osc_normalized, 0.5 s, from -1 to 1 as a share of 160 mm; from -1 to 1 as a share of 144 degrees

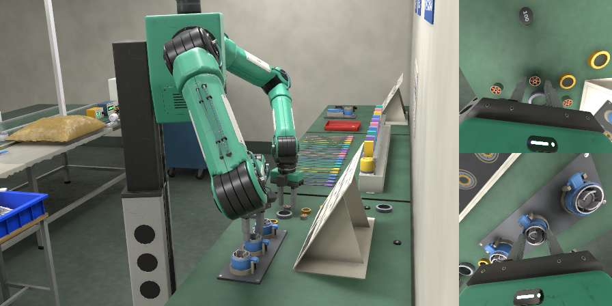R 213 -161 63, -1 1 -100, -72 -70 0, 44. L 343 171 27, -1 -1 -100, 82 -57 0, 39. Base. Camera 195 -1530 684, -3 96 -26, 100 2 -5

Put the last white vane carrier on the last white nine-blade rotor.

[0.001, 0.003, -0.005, 0.001, 0.000, 0.000, -0.03, 0.004, 0.000, -0.003, 0.000, 0.000, 0.000, 1.00, 0.000, 0.000, 0.000]
